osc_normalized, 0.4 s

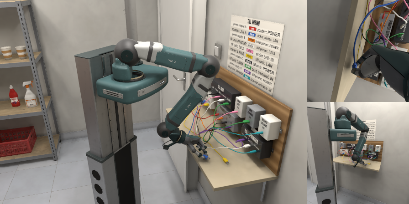R 343 181 908, 79 -10 -61, 12 99 -1, 2, tips 15 34 124, 15 59 126, 7 44 65. Base. Camera 759 -768 1664, -55 73 -41, 81 59 -3

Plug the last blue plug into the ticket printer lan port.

[0.123, 0.106, 0.400, -0.220, 0.304, 0.019, 1.00, -0.007, -0.024, 0.008, -0.006, 0.026, 0.012, 0.000, 0.007, -0.004, 0.000, 0.000, 0.000]
